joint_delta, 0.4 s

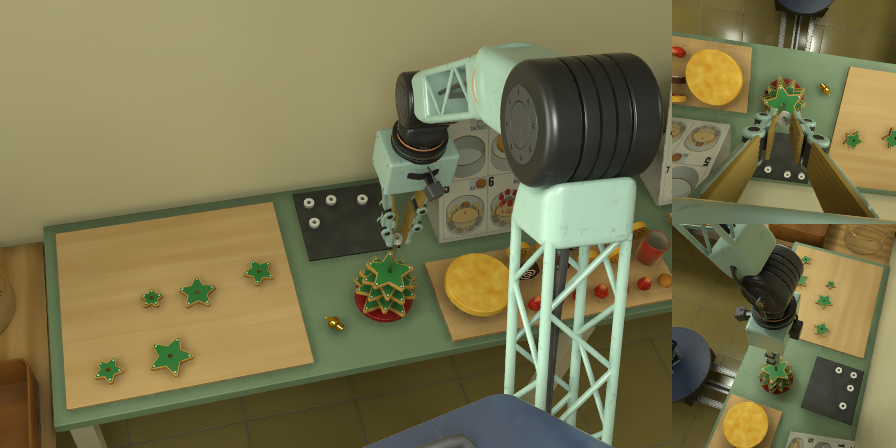R joints 4 27 110 0 43 -3, 718 -43 228, 0 0 -100, 0 100 0, 21. Torso joints 148. Base. Camera -92 374 1424, 57 -21 -80, -24 -97 8

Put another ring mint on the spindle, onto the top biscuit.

R500527518500455500496 B500500500
